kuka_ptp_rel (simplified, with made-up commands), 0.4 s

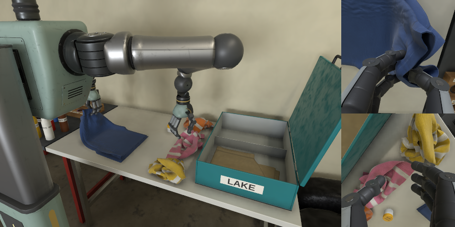R joints 96 70 -113 120 -74 -8 1, 406 -362 175, 0 -1 -100, -74 67 -1, 45, tips 0 -32 145, 23 31 147, 0 31 147, -23 31 147. L joints 85 47 -103 105 -74 -8 54, 487 251 140, 0 0 -100, 4 100 0, 5, tips 0 16 143, 23 5 144, 0 -7 146, -23 5 143. Torso joints 829. Base. Camera -393 -661 648, 83 38 -41, 41 -91 -1

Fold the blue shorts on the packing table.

R: PTP_REL {A1 -0.01, A2 -0.05, A3 0.00, A4 0.05, A5 -0.01, A6 -0.03, A7 0.09}
R: GRIP(45.4)
L: PTP_REL {A1 6.92, A2 -6.81, A3 -5.73, A4 2.14, A5 1.86, A6 3.86, A7 8.78}
L: GRIP(0.0)
